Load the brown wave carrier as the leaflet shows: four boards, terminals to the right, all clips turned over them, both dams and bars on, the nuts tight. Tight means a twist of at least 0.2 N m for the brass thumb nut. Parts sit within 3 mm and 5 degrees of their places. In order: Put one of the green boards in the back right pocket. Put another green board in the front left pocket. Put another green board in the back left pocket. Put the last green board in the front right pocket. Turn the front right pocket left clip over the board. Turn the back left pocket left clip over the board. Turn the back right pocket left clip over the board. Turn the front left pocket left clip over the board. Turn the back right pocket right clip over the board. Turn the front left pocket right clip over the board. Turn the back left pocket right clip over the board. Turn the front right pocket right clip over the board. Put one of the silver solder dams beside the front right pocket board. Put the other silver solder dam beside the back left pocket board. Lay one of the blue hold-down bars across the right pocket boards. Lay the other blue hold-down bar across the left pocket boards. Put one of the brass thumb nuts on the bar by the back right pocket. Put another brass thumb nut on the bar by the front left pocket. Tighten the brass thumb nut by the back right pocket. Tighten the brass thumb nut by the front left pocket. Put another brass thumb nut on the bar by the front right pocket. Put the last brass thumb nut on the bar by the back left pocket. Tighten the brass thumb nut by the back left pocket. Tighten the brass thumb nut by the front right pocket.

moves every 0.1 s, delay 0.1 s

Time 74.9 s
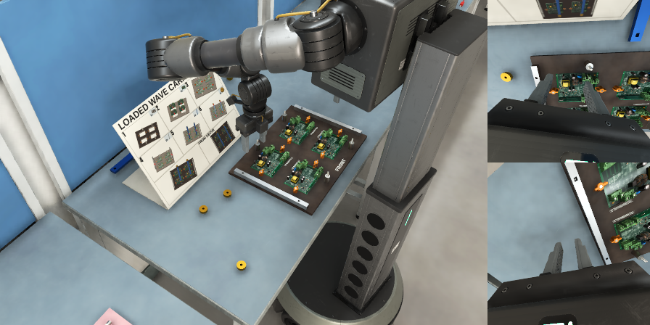C547 R579747552500600499424500435024e567660609 L503747495500600500576500565060e448656477

hold
hold
L494491503500503500500
L486481505500507500500
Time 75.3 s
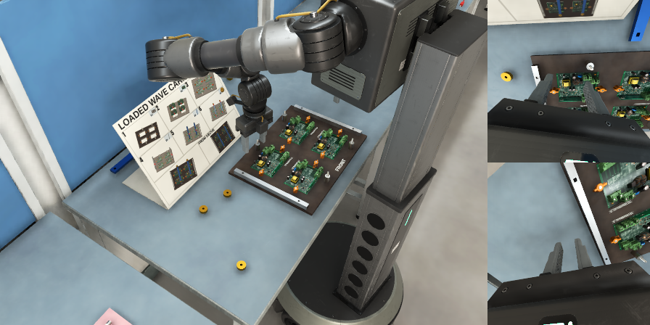C547 R579747551500600499424500435024e567660609 L502746495500600500577500564060e448655477

L476469507500512500500
L470462508500515500500
L464455510500517500500
L462452511499519500500e490440482
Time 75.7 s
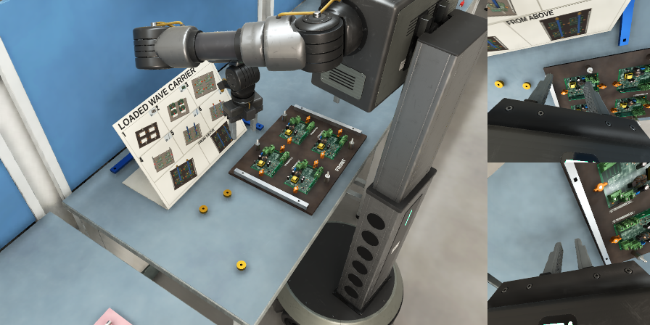C547 R579747551500600499424500435024e567660609 L491731498500600500588500548060e443639470

L460450512499520500500e493439480
L460451513500520500500e497445477
L460451513500520500500e499456474
L459452513500521500500e502460478
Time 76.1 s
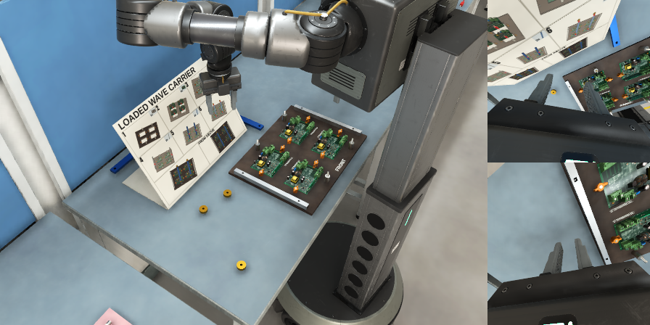C547 R579747552500600499424500435024e567660609 L475711504500600500598500521060e440616460

L457455513500523500500e505458482
L453458515500525500500e506462486
L450464517500527500500e506473494
L448472519499528500500
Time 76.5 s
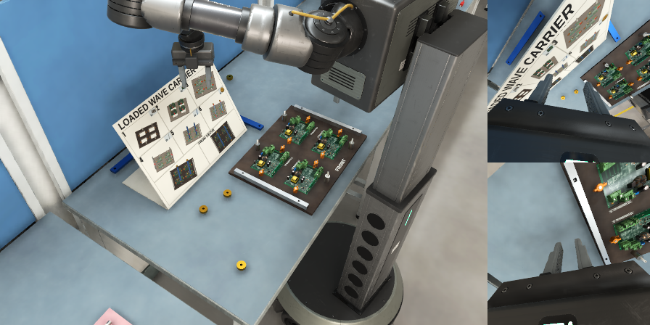C547 R579747551500600499424500435024e567660609 L456694509501600500599499487060e442602454

L444480520500528501500
L441490520500526501500
L444503518500522501500
L450515516500517501500
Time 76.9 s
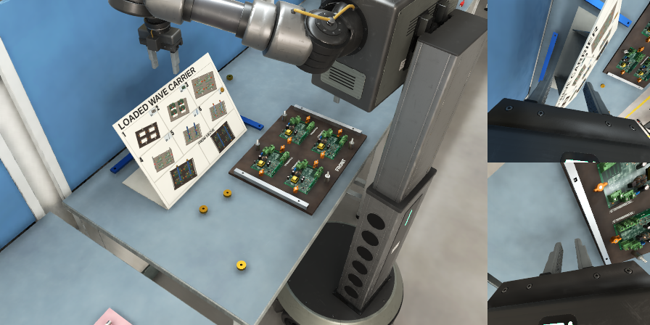C547 R579747551500600499424500435024e567660609 L433689517501600500588499453060e443600460

L464522511500512501500
L478524506500507501500
L491516502
L498507500500501501500
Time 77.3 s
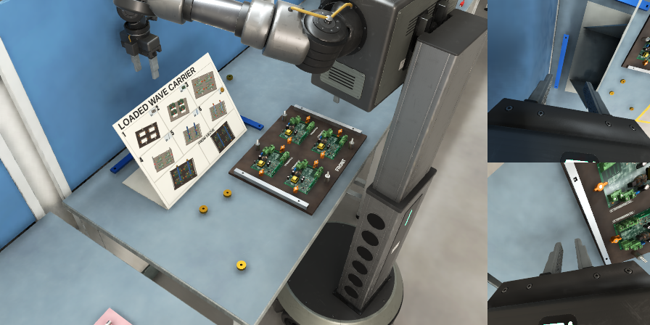C547 R579747552500600499424500435024e567660609 L422697521501600500582499443060e443605467

hold
hold
hold
hold
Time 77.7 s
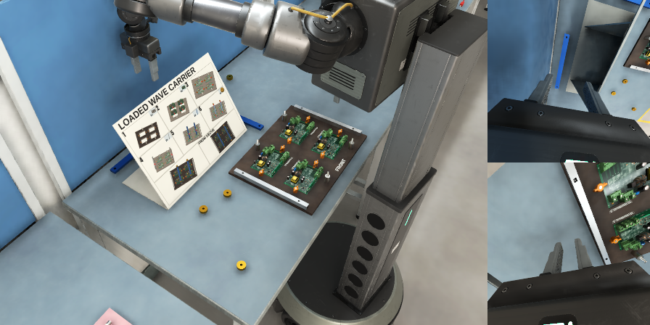C547 R579747551500600499424500435024e567660609 L423697521500600500582500443060e443606467

L498509500500500500497
L497519500
L497530501
L496535502
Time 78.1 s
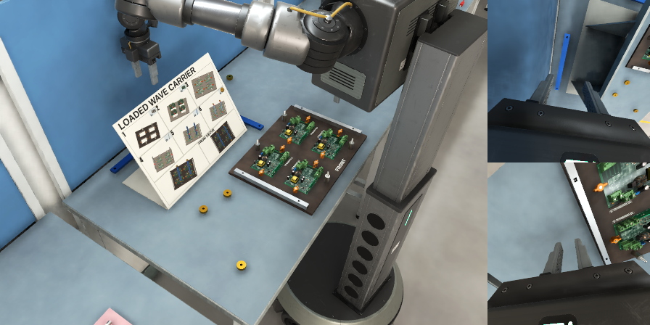C547 R579747551500600499424500435024e567660609 L422704521500600500582500443057e443610468

L497538501
L498538500
L499538500
L499538500
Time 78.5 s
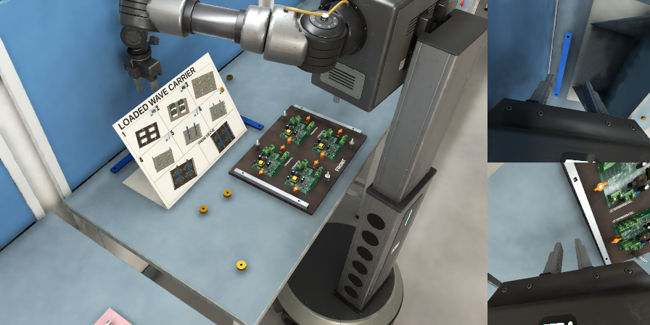C547 R579747551500600499424500435024e567660609 L421720521500600500582500443057e442620472

L499536500
L499536500
L498534501e503528505
L498532500e502529506
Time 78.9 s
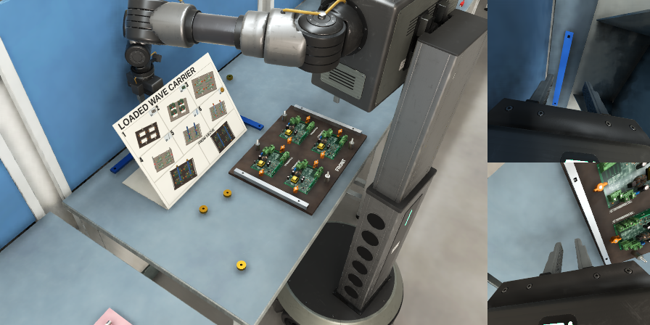C547 R579747551500600499424500435024e567660609 L420734521500600500582500443057e443631475

L497529500e504526505
L497525501e505519507
L498519501
L499514501
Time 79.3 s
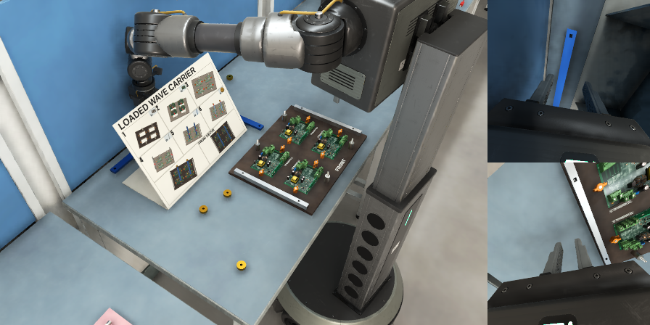C547 R579747551500600499424500435024e567660609 L419745521500600500582500443057e445639478

L500508500
hold
hold
L500518500
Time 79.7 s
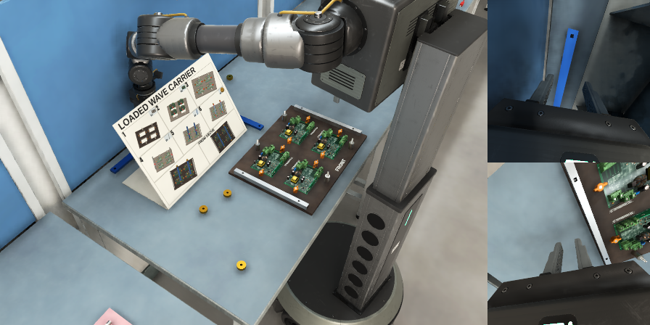C547 R579747551500600499424500435024e567660609 L419747521500600500582500443057e445641478

L500535500
L501542499
L500534501
L500522500
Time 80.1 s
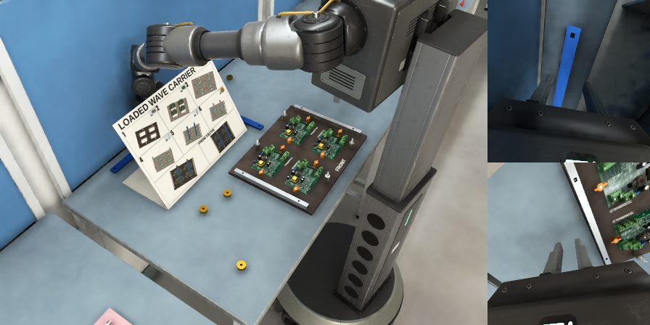C547 R579747552500600499424500435024e567660609 L419761522500600500582500443057e450652483

L500511499500500500460
L500503500500500500460
L500500500500500500460
L500500500500500501460
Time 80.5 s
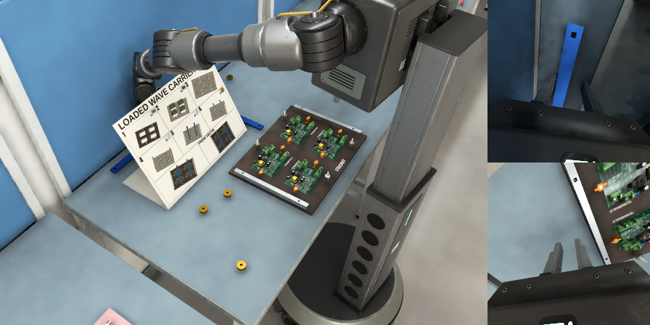C547 R579747551500600499424500435024e567660609 L419764521500600500582500443034e451655485

L500500499500500500466
hold
hold
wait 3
R500500500500500500506 L501495500
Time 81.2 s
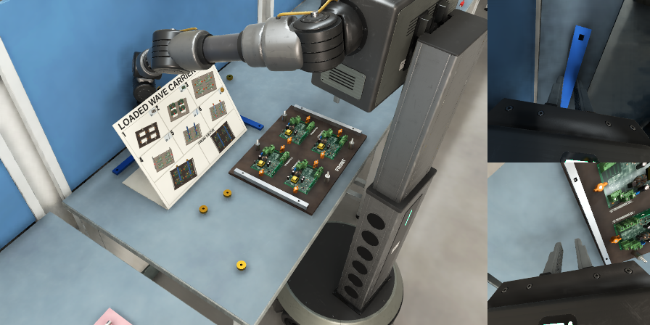C547 R579747551500600499424500435024e567660609 L419764521500600500582500442021e451654484

L501488500
R500500500500501500500 L500480500
R500500500500502500500 L501476499
R500499501500503500500 L502473499
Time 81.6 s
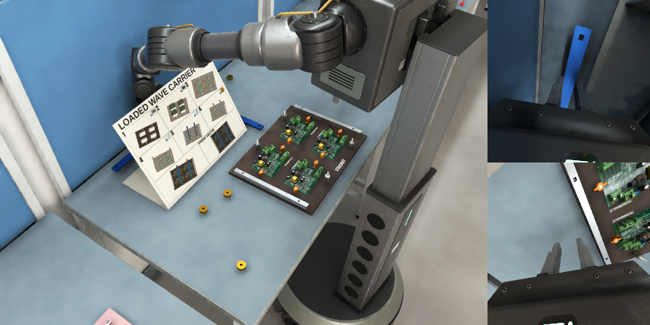C547 R579747552500600499423500436030e567660609 L419757521500600500582500443021e448649481

R500499502500503500500 L502472500
R500499503500504500500 L502470500
R499500503500506500500 L502470499
R499500503500507500500 L502469499
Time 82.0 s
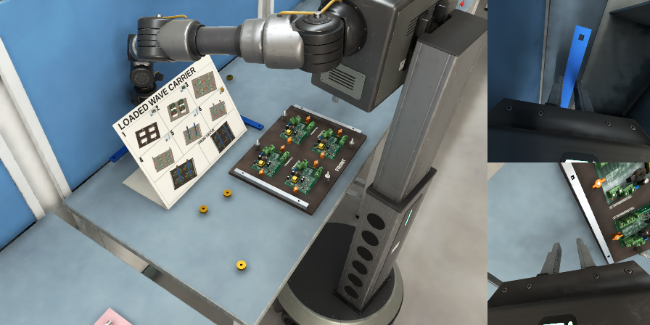C547 R579747552500600499419500441030e568659610 L420746521500600500582500443021e445640477

R499499504500508500500 L502467499
R498499505500510500500 L502465500
R498499506500511500500 L502465500
R498499507500513500500 L502465501500500500500
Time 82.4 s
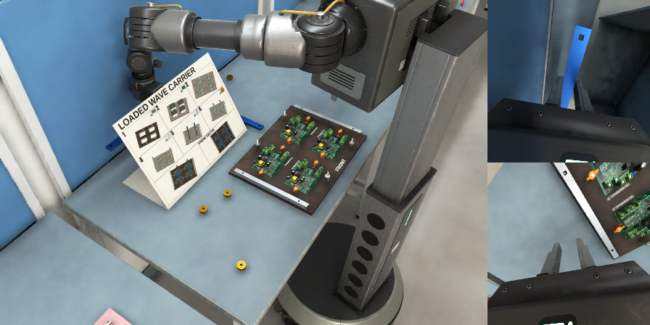C547 R578747554500600499412500452030e570658613 L420732521500600500582500443021e442630473

R498499507500514500500 L502464501
R498499507500516500500 L502463501
R498499508500517500500 L503461502
R497499510500520500500 L506460503
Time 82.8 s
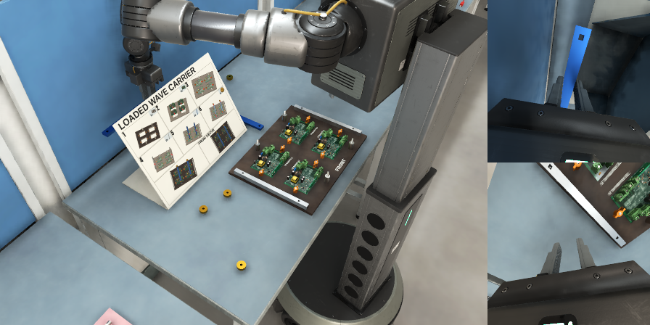C547 R577746557500600499404500472030e574656616 L421718521500600500582500443021e442621470

R496498512500523501500 L510456505
R495498515501529500500e510489512 L518450506
R494498518500535500500e514487512 L526446508
R493498520500540500500 L539451509499499500500e508461500
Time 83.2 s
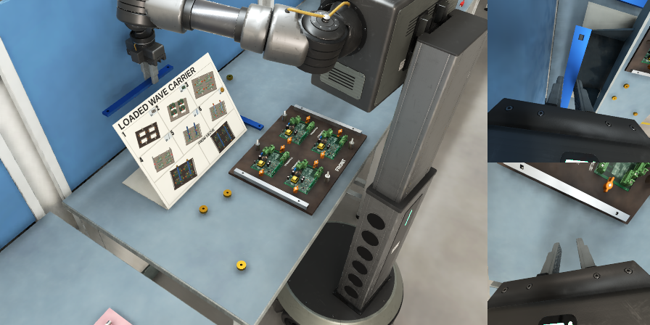C547 R575746562500600500400500505030e577654619 L426701524500600501582500443021e442612468

R493497521500544500500 L551459510500498500500e510463503
R493497523500545500500 L561473509499494500500e511468507
R492498524500547500500 L566486509499490500500e509480512
R490498525500549500500 L567501508499485499500e507493519
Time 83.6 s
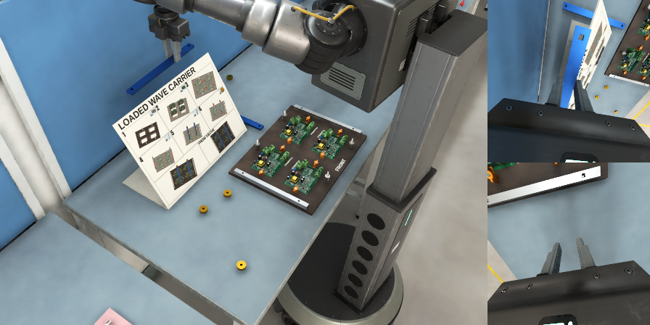C547 R572745572500600499427500568030e587648626 L450686527499600500586501450021e447596470

R491498525500550500500 L566511508500480499500
R491498525500551500500 L564520507500477499500
R491498525501551500500 L562525507500475499500
R491499524501550500500 L560530506500473499500
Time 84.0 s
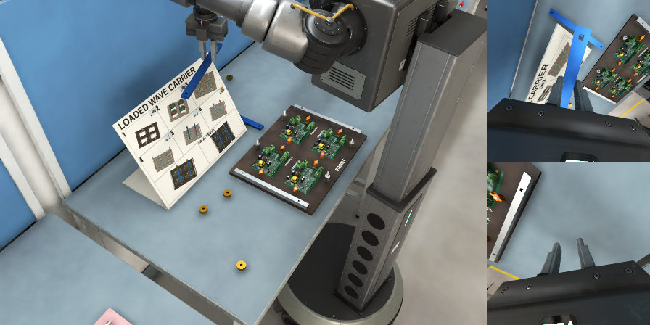C547 R568744582500600500489500599030e595645629 L476693530500600500598500478021e449600481

R491499524500549500500e512493505 L558533506500472500500
R492500524500548500500 L556535504500472500500
R492500523500546500500 L555537504500472500500
R493501521500543500500 L554538503500472500500e525533547
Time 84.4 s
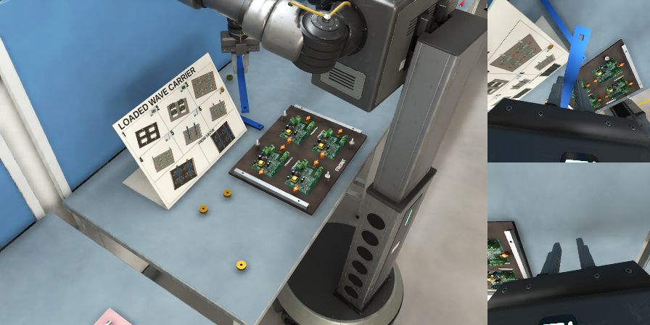C547 R565744592500600500554500584030e600643631 L499707532500600500598500518021e455612499

R493501519500540500500 L553538502500473500500e530534546
R494502518500536500500 L553538500500474500500e533538543
R494503516500533500500 L554539499500474499500e537541540
R495503513501528500500 L553538499500474499500
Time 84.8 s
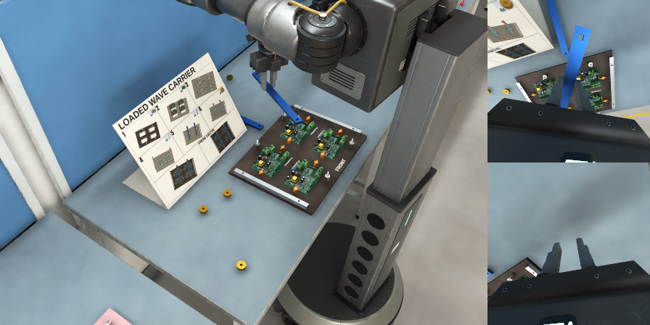C547 R562745600500600499589500546030e603644632 L520723533500600500585500552021e468627517

R495503511501524500500 L553538499500475500500
R497505509500518500500 L550541498500478500500
R498506506500513500500 L545540498500481500500
R499505503500507500500 L535536499500486499500
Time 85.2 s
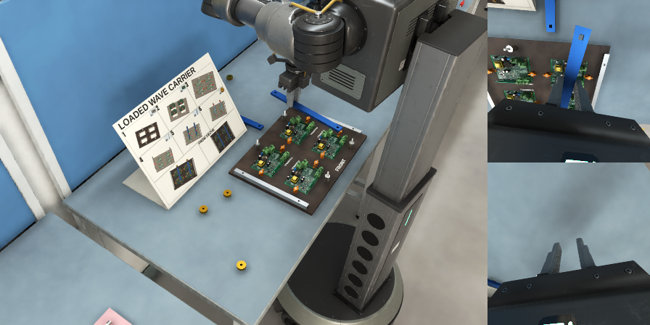C547 R561747603500600500598500520030e604645632 L540739532499600500564500577021e486645528

R499503501500503500500 L523528499500490499500
L511516499
hold
R500500500 L500500500500500500500
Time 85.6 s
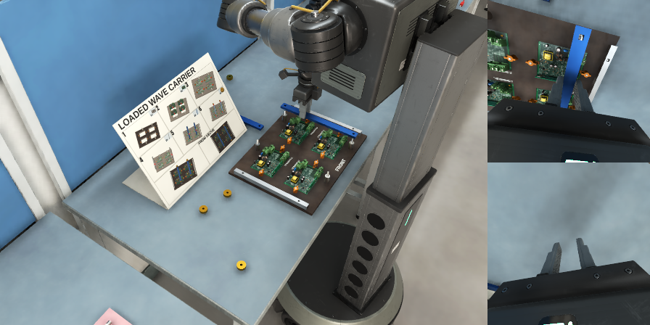C547 R561747604500600500598500517030e604646632 L547747532500600500557500582021e492653529

hold
hold
L501503500
L501508500
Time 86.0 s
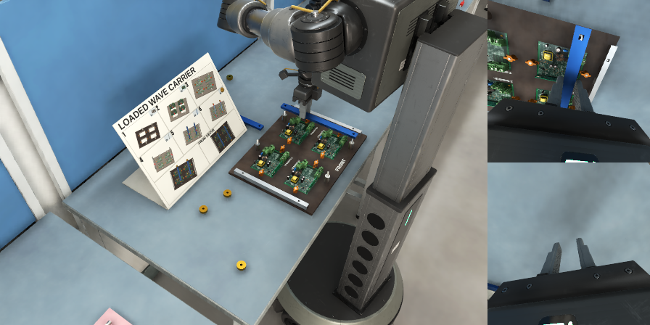C547 R561748604500600500598500518030e604646632 L547748532500600500557500582021e492653529

L500509500
L500507500500499499500
L500505500
L500504500
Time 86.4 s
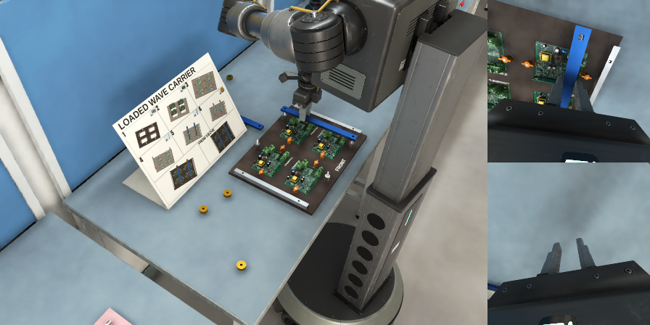C547 R561748604500600500598500518030e604646632 L547751532500600500556500583021e492656528

L500502500
hold
hold
L500504499
L500508499
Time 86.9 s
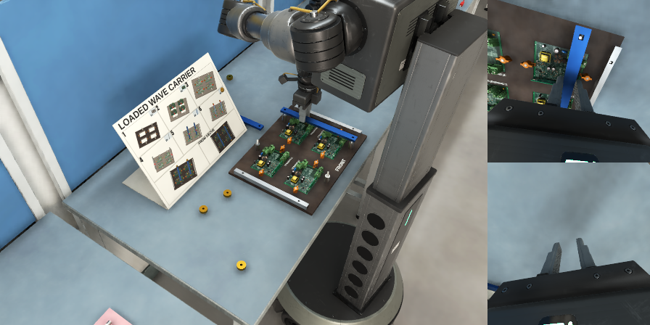C547 R561748604500600500598500518030e604646632 L547752532500600500556500583021e492657527

L500509500
L500506500
L500503500
L500502500500500500511
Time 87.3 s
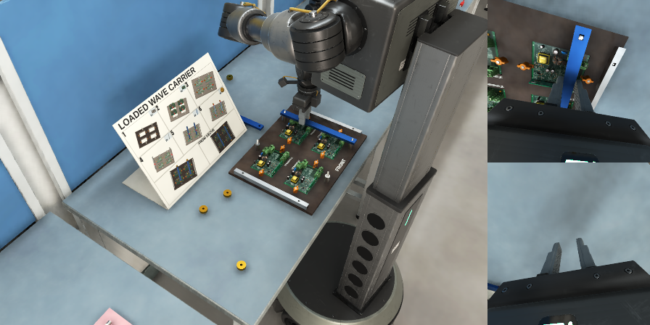C547 R561748604500600500598500518030e604646632 L547755532500600500556500583021e492659526

hold
hold
hold
hold
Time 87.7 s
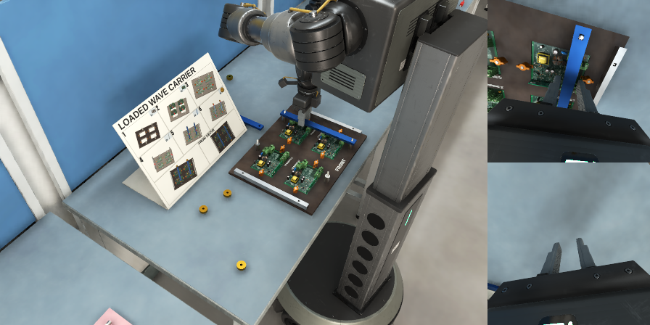C547 R561748604500600500598500518030e604646632 L547755532500600500556500583032e492659526

L500500499
hold
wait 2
R499500501 L500492500
R499499503 L500483500
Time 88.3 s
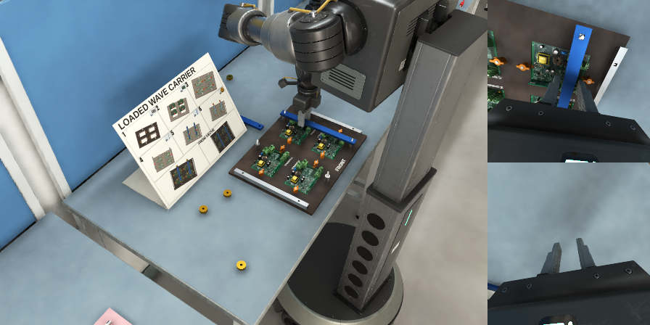C547 R561748604500600500598500518030e604646632 L547755532500600500556500583032e492659527

R499499504 L500478500e500481507
R499500504 L501480500
L500487500
R500500501
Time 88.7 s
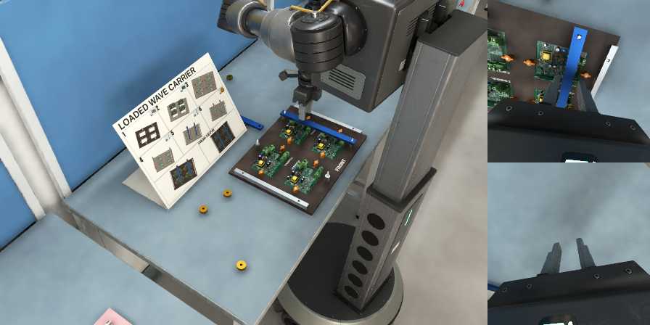C547 R560748605500600500598500518030e605646632 L547747532500600500556500583032e492653529

hold
hold
hold
B500500503
B498500510
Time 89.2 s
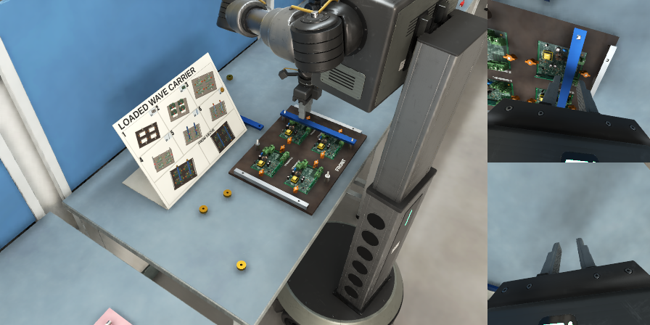C547 R560748605500600500598500518030e605646632 L547747532500600500556500583032e491652529

B495500522
R499499499 B492500535
B490500549
R498499498 B489499559
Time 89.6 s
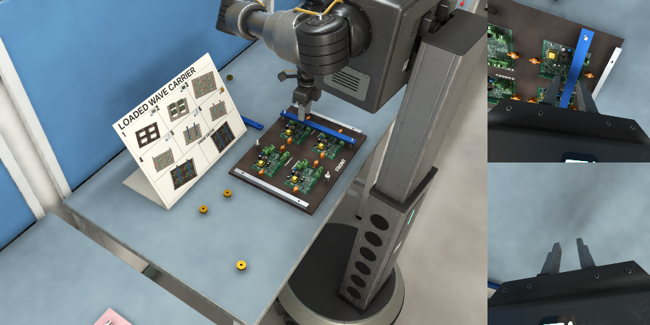C547 R554748602500600500597500524030e594646631 L545747528500600500551500586032e490652518

L499500498 B487499567
R499500499 B485499572
B483499578
B483499583
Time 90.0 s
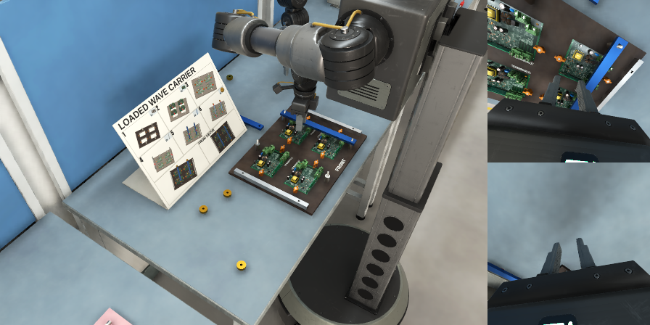C547 R535748589500600500591500542030e568646624 L541747514501600500533500594032e489652493

B483499585
B483499584
R499500500 B482499584
B483499580
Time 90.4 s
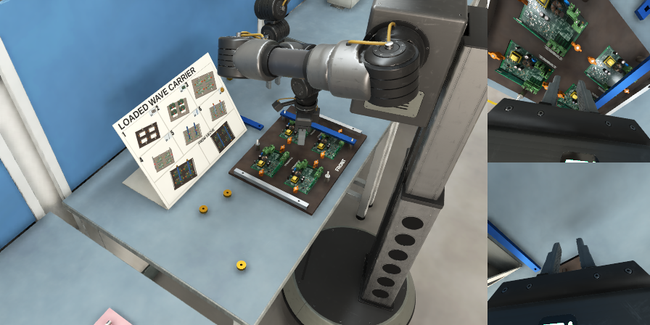C547 R518748568500600500578500562030e541646610 L541747497500600500510500599032e495652465

B485499573
B487499565
B489499555
R500501501 B491499545
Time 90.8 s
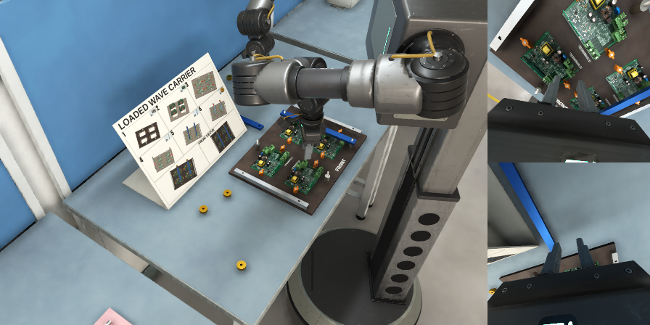C547 R507747548500600500564500577030e522646595 L544747483500600500491500600032e504652443

B493499532
R501500502 B495500520
hold
R501500502 L500500502
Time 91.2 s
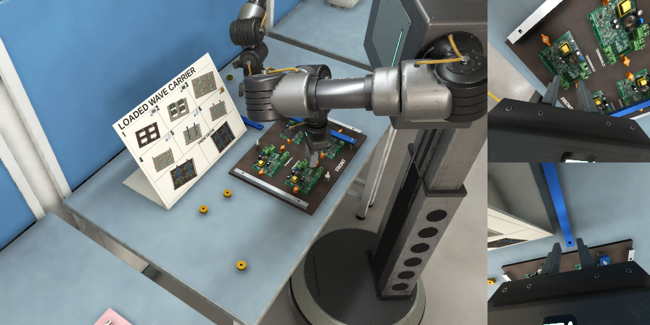C547 R504747539500600500558500582030e517646589 L546747477500600501482500598032e509652436

hold
hold
hold
L501499499
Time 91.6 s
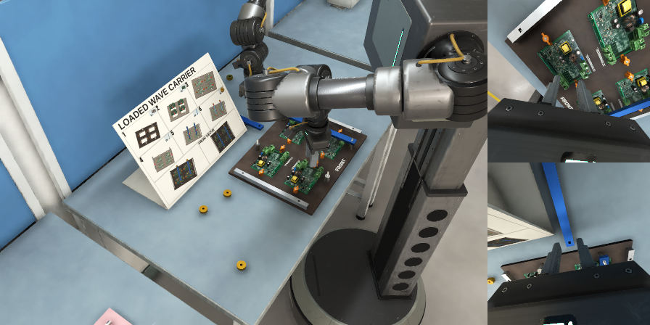C547 R504748540500600500558500582030e517646590 L546747478500600500482500598032e509652437

hold
hold
hold
R497500499
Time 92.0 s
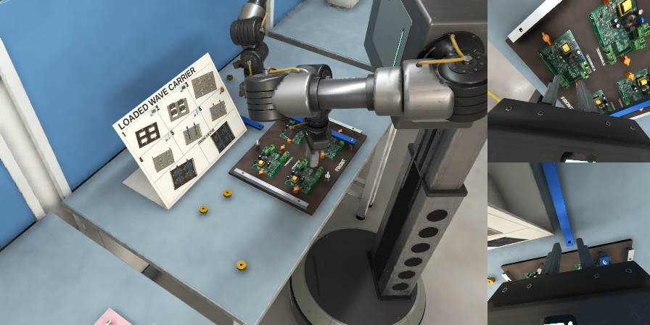C547 R504748540500600500558500582030e517646590 L546747478500600500482500598032e509652437

R495500498500499500500
hold
hold
R500499500
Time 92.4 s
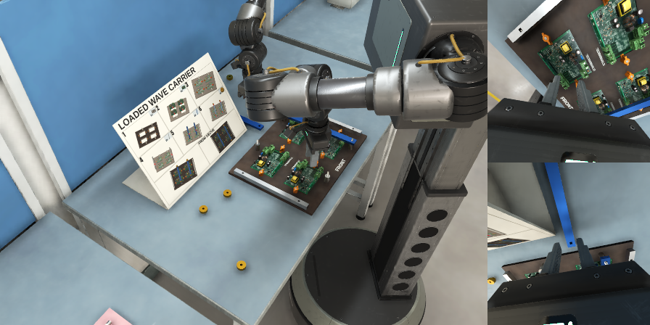C547 R503748539500600500557500582030e517646589 L546747478500600500482500598032e509652437

hold
hold
R501518500
R501535500
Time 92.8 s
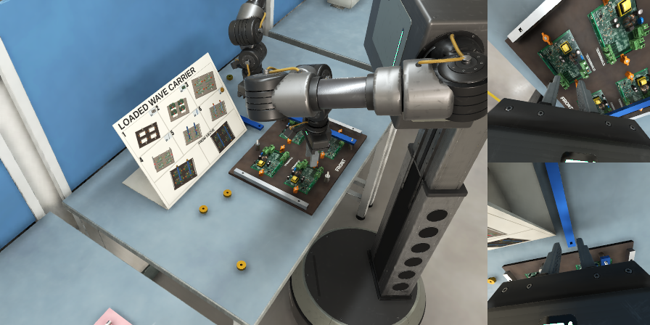C547 R503749539500600500557500582030e517647589 L546747478500600500482500598032e509652437

R502537500
R500526500
R500517500
R500513500
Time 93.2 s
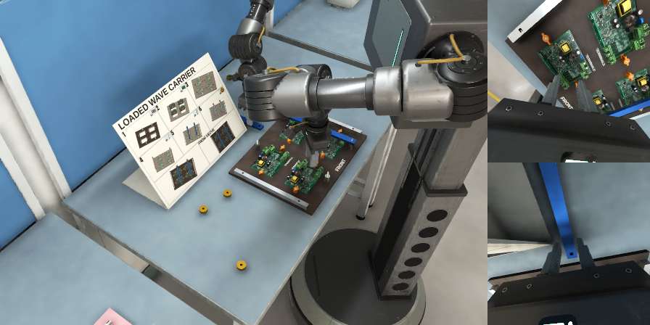C547 R503761539501600500557500582030e518655586 L546747478500600500482500598032e509652437

R501510500
R500506500500500500470
R500503500
hold
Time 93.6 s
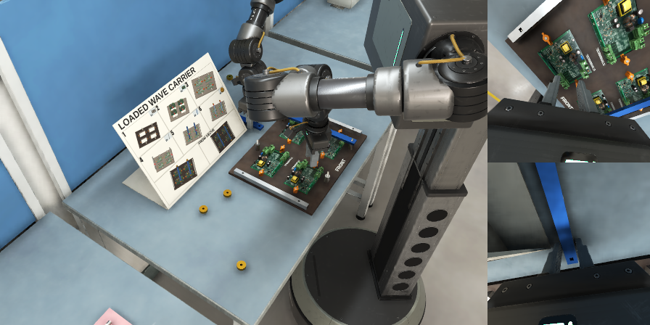C547 R503764539501600500557500582021e518657585 L546747478500600500482500598032e509652437

hold
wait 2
R501493500 L500500500500500500513
R501483500
R499467499500500501500e496477507
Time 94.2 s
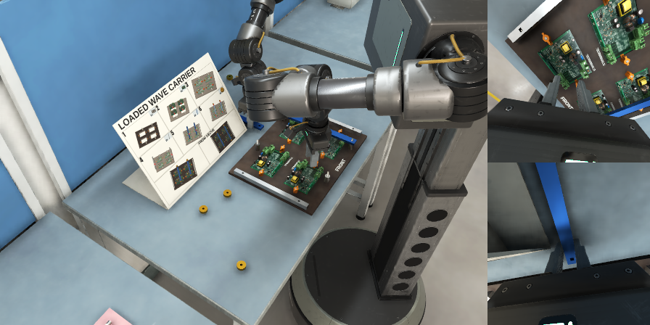C547 R503763539501600500557500582021e518655586 L546747478500600500482500598042e509652437

R502457497500501501500e495471507 L500499498500499500500
R516458485501505501500 L495499491500495500500
R532468471502508501500 L488498481500489500500
R540484460502509501500 L478497465500480500500
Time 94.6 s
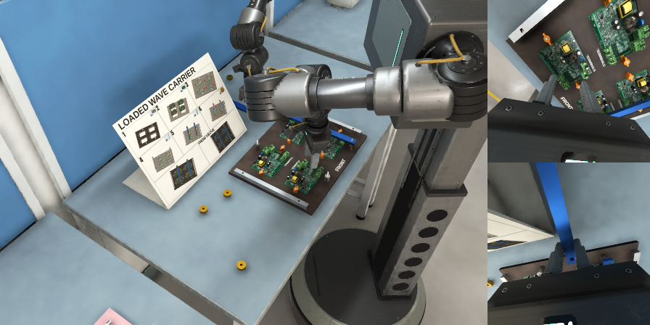C547 R507748536499600500561500579021e515647586 L544747476500600500478500597045e507652432

R539496458501508500500 L470496452500473500500
R535500460500506499500 L464496444500468500500
R529498464500504500500e486508459 L464496444500467500500
R527499468500503500500e484499454 L465496445500467500500
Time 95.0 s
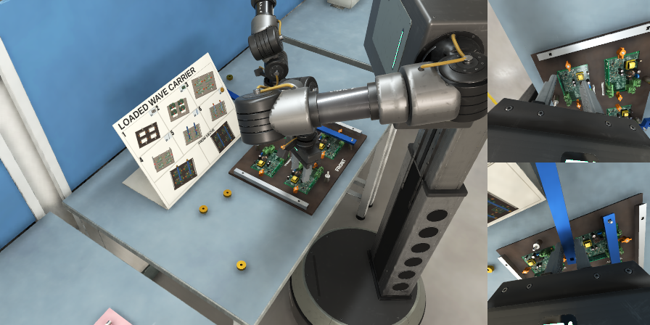C547 R522745520499600501569500573021e509651571 L532745457500600500443500582045e503649406

R526500470501502500500e485498452 L466496447500468500500
R525499471501502500500e489502454 L465496446500468500500
R524498470e491500452 L465497446500468500500
R524499469500499500500e493497447 L464498444500467500500
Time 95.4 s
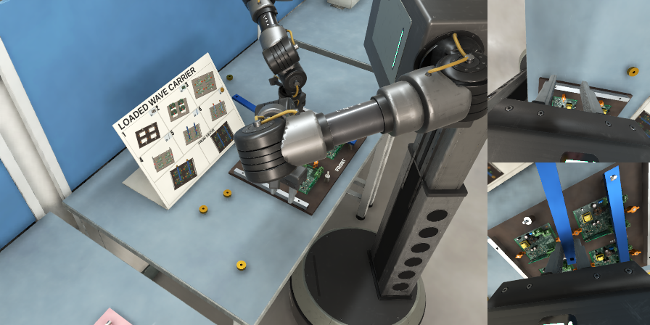C547 R532745508500600502572499570021e504652552 L518744435500600501412500548045e507644379

R522499467500497500500e496498447 L464499445500468500500
R523501464500495500500e500504448 L465501445500468500500
R524501461500492500500e505508446 L465502446500468500500
R527502457500491500500e508509443 L468504451500470500500
